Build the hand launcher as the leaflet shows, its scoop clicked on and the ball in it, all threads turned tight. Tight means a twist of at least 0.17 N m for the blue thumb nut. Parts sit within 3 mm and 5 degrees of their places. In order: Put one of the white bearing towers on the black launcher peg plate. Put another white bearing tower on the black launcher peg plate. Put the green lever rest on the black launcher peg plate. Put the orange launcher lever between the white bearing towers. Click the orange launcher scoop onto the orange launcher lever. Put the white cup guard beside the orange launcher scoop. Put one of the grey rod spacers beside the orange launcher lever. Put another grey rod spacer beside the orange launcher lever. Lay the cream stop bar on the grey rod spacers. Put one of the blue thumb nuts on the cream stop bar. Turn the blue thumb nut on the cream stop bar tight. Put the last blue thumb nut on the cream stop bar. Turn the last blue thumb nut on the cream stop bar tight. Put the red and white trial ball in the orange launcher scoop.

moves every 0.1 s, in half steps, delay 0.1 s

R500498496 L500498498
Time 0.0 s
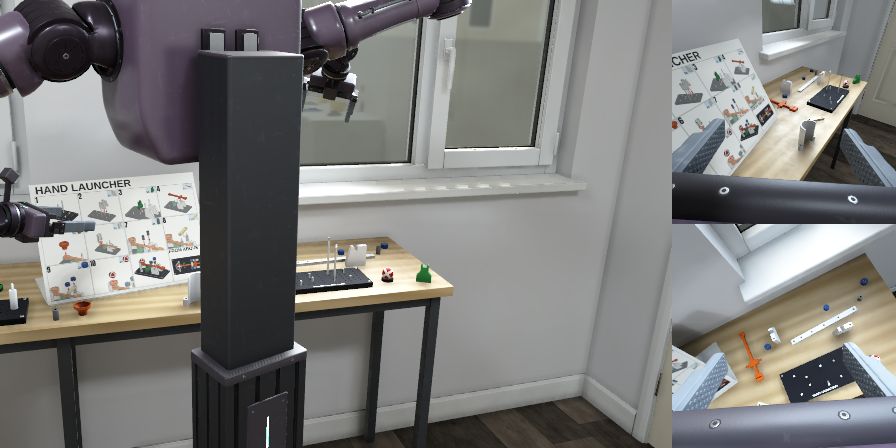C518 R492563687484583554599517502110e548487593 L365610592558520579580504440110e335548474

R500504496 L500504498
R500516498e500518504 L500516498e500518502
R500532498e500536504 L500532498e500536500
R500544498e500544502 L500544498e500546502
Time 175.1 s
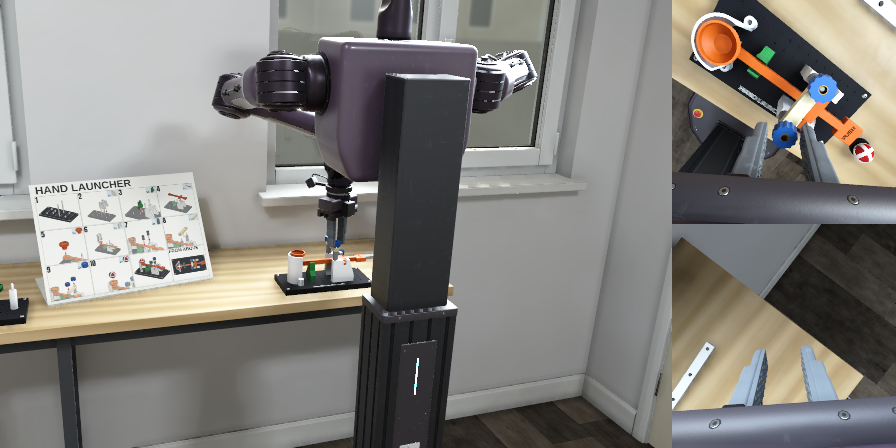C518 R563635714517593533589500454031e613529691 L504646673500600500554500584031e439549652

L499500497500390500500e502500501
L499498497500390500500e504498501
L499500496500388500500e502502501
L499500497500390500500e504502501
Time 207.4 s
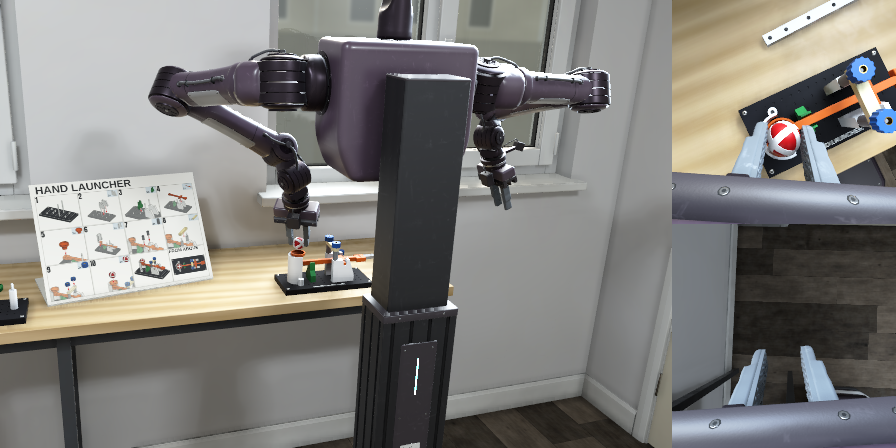C518 R622625713534593517546500411031e648536652 L479646673506591540599501483031e409545626

L498498495
L497500497
L499510497501500498500
L499520497
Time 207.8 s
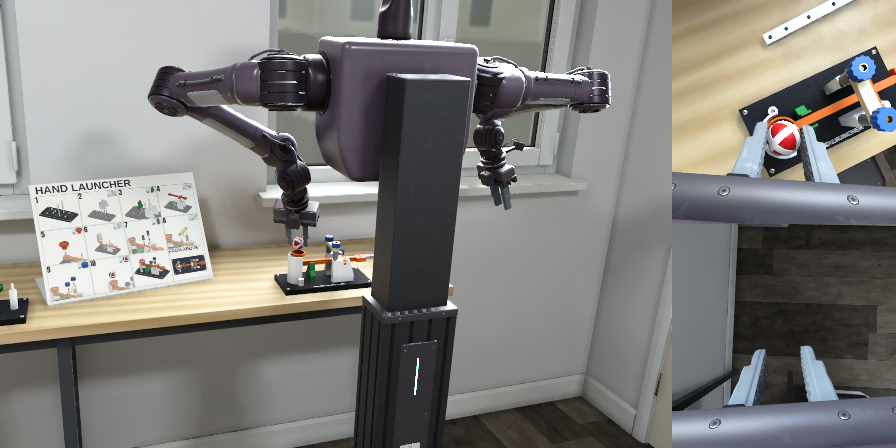C518 R622625713534593517546500411031e648536652 L479646672507591540599500483031e409545626

L499520497
L499514497
L499508497
hold
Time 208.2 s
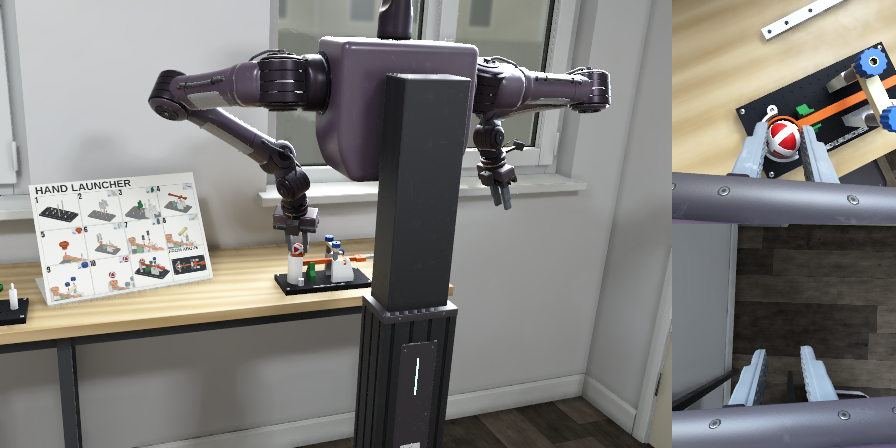C518 R622625713534593517546500411031e648536652 L479650672507591540599500483031e409547626

hold
hold
L499498497501500498514
hold
hold
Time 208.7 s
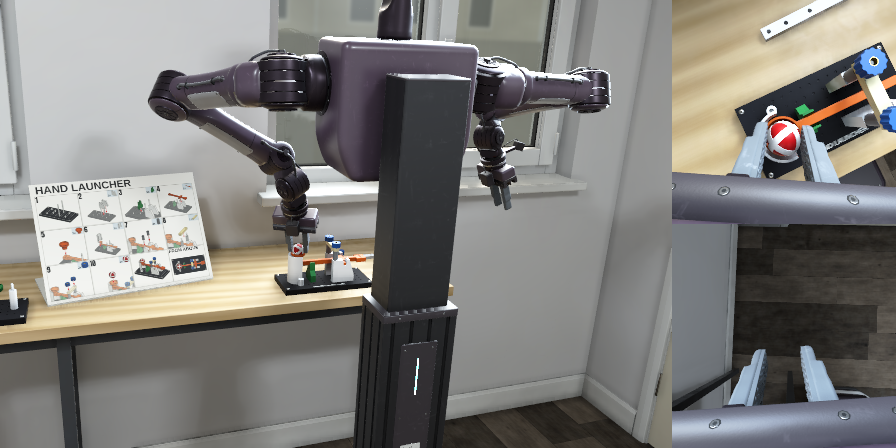C518 R622625713534593517546500411031e648536652 L479650672508591540599499483031e409547625

hold
hold
hold
L499488497
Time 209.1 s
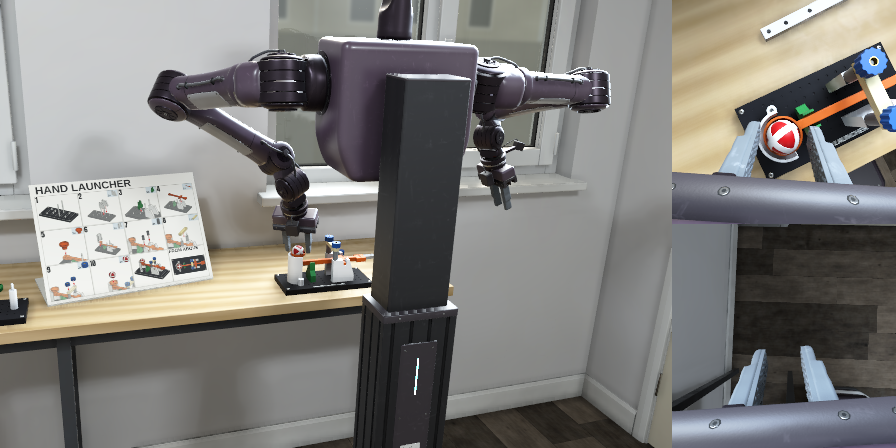C518 R622625713534593517546500411031e648536652 L479650672508591540599499483045e409547625

L499466497
L491448497500498500500
L475438493499496502500
L450448491499494502500
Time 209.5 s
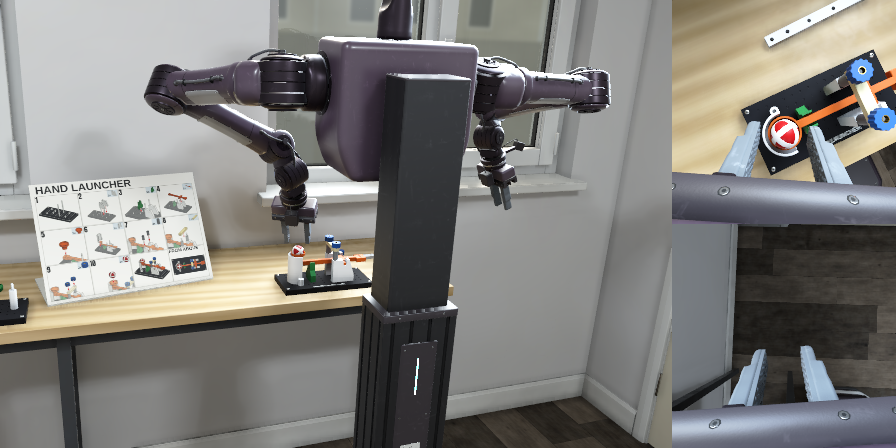C518 R622625713534593517546500411031e648536652 L478642672507591540599499484045e408544623

L422470487498490499500
L404488483498488499500e465476413
L398496483498488499500e472478412
L398498483498486499500
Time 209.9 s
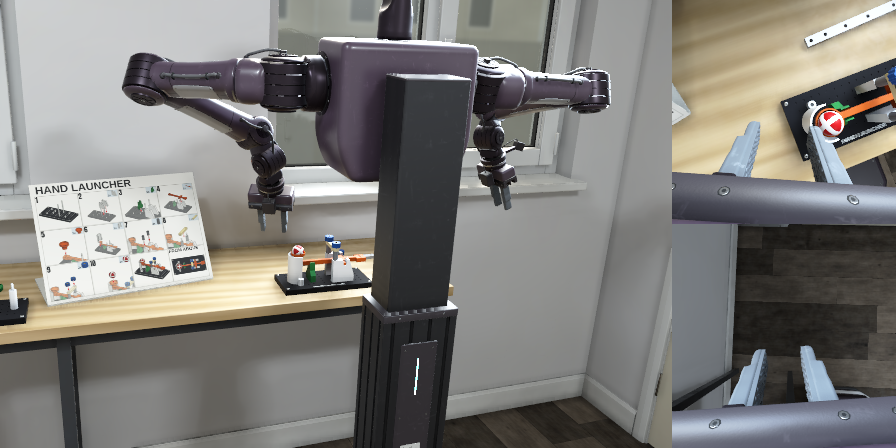C518 R622625713534593517546500411031e648536652 L460636669504592540600499492045e400537608

L396496482497486501500
L400498483497488501500
L406498484497488501500
L421498485498490499500
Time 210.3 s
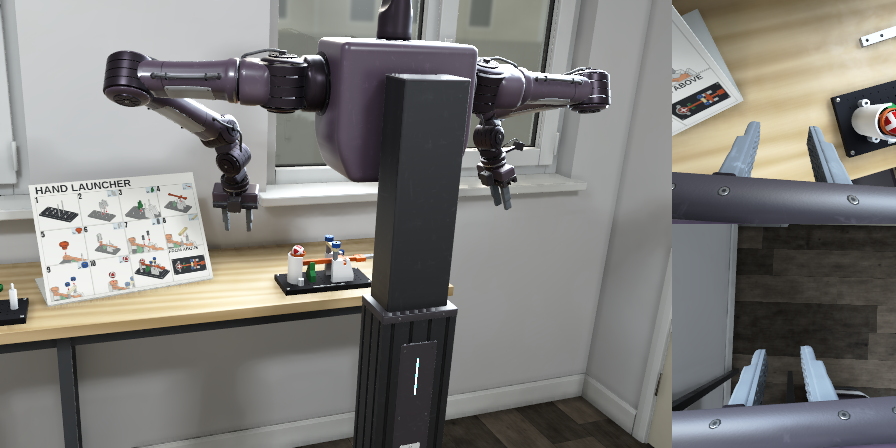C518 R622625713534593517546500411031e648536652 L440636666501592538600499501045e397535588

L445498489500492500500
L468498495
hold
hold
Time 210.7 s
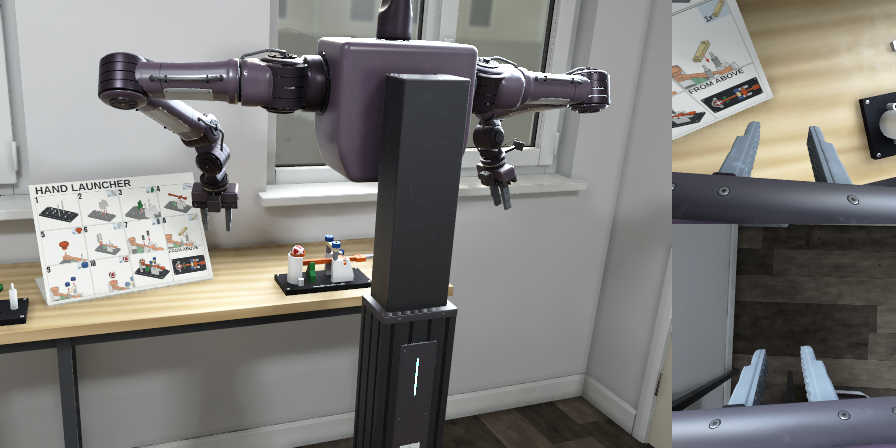C518 R622625712534593517546500411031e648536652 L427635664498593538600499507045e397535578

hold
hold
hold
hold
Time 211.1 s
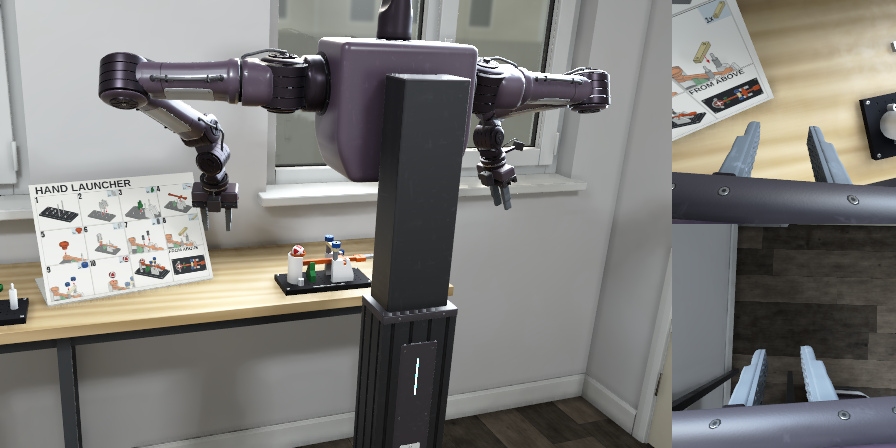C518 R622625713534593517546500411031e648536652 L427635664498593538600499506045e397535578

hold
hold
hold
hold
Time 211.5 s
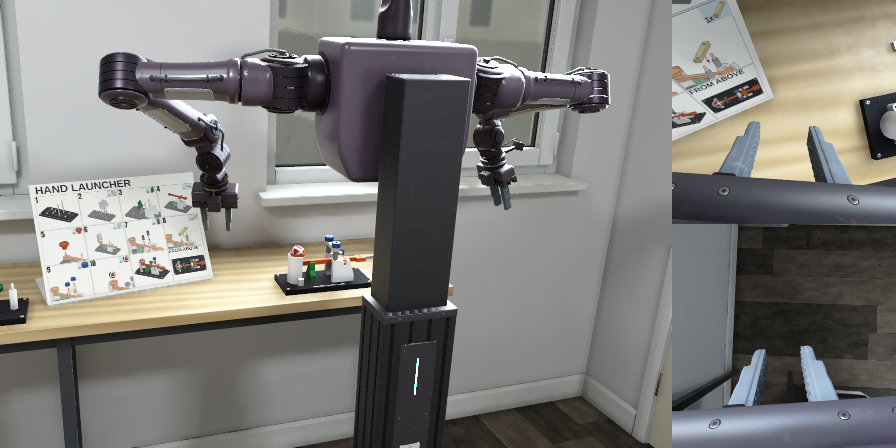C518 R622625713534593517546500411031e648536652 L427635664498593538600499506045e397535578

hold
hold
hold
hold
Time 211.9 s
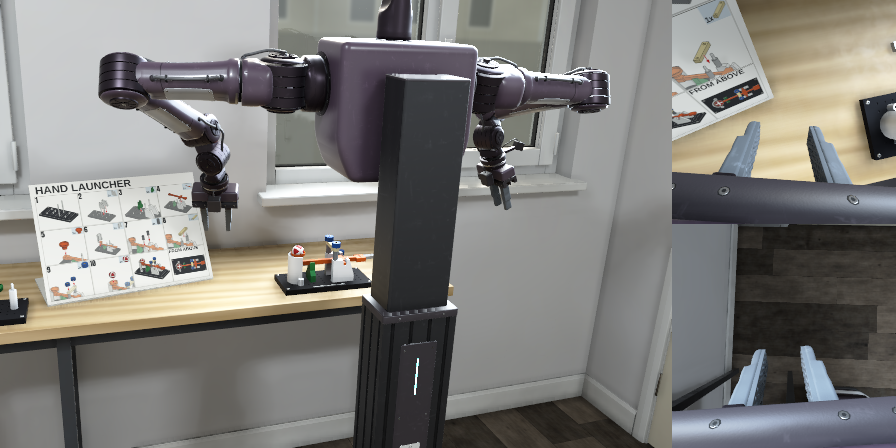C518 R622625713534593517546500411031e648536652 L427635664498593538600499506045e397535578

done
